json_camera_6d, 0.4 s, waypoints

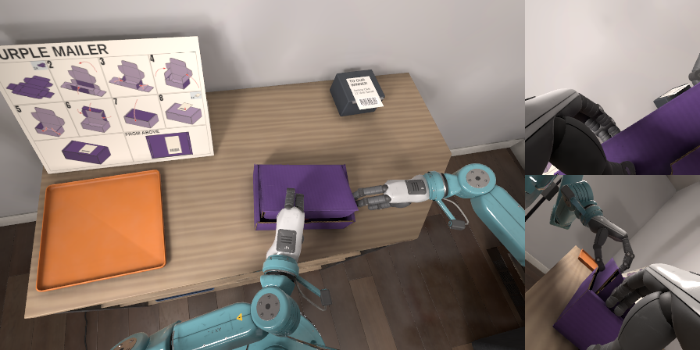R 249 72 675, -59 34 73, -81 -21 -55, 52, tips 15 13 124, 22 80 125, 4 80 126. L 73 75 616, 17 -28 95, -2 96 29, 33, tips 16 -23 124, 21 -70 125, 5 -73 125. Base. Camera 694, 8 -41 -91
{"right": {"position": [0.249, 0.072, 0.675], "rotation": [0.031, 0.915, -0.402, -0.808, -0.214, -0.549], "gripper": 0.052, "thumb": [0.015, 0.013, 0.124], "index": [0.022, 0.080, 0.125], "middle": [0.004, 0.080, 0.126]}, "left": {"position": [0.073, 0.075, 0.616], "rotation": [0.985, 0.069, -0.156, -0.022, 0.958, 0.286], "gripper": 0.033, "thumb": [0.016, -0.023, 0.124], "index": [0.021, -0.070, 0.125], "middle": [0.005, -0.073, 0.125]}, "base": [0.000, 0.000, 0.000]}

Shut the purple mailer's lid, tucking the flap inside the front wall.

{"right": {"position": [0.248, 0.075, 0.681], "rotation": [0.032, 0.912, -0.410, -0.821, -0.210, -0.531], "gripper": 0.048, "thumb": [0.016, 0.013, 0.124], "index": [0.022, 0.080, 0.125], "middle": [0.004, 0.074, 0.125]}, "left": {"position": [0.074, 0.098, 0.619], "rotation": [0.985, 0.003, -0.171, -0.004, 1.000, -0.008], "gripper": 0.037, "thumb": [0.016, -0.020, 0.124], "index": [0.021, -0.073, 0.125], "middle": [0.005, -0.075, 0.125]}, "base": [0.000, 0.000, 0.000]}
